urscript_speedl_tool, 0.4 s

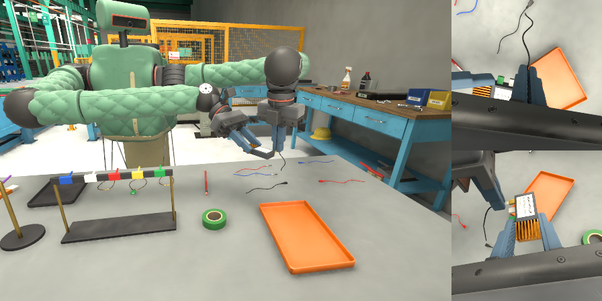R 77 221 599, 65 53 -54, -64 0 -77, 34. L 148 220 596, 7 99 9, 77 0 -63, 2. Camera 1209, 1 37 93, 100 -2 0

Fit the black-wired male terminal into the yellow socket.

speedl(in_tool([-0.001, 0.000, 0.000, 0.02, -0.01, 0.01]), a=5) # right
rq_move(200) # right
speedl(in_tool([0.000, 0.007, 0.002, -0.03, 0.00, 0.35]), a=5) # left
rq_move(255) # left
